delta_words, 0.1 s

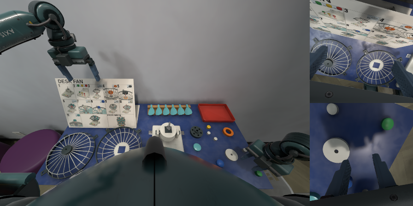R 416 516 105, -1 100 -1, 51 0 -86, 38. L -310 262 381, -1 100 -2, 100 1 0, 110. Base. Head 0 48. Camera 1387, 0 75 67, 100 0 0

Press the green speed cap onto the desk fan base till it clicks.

R left 1 up 1 near 2 tipaway 0 L left 1 up 1 near 2 tipaway 0 B498501500
